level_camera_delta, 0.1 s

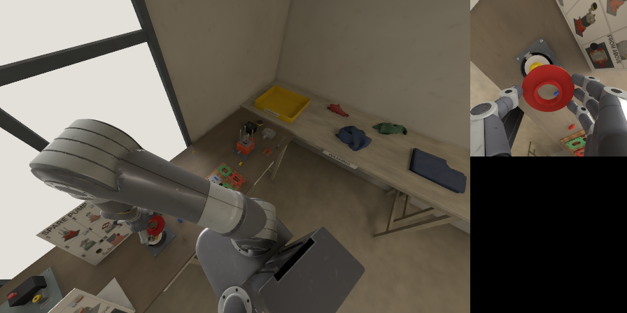R -407 820 193, 0 100 1, -22 -1 98, 98, tips 0 -62 175, 30 50 178, 0 59 178, -30 50 178. Base. Camera 1786, 0 80 60, 100 0 0

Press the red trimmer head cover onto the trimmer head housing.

R487517470500500500485t500514500i500491500m500493500r500492500 B500500500
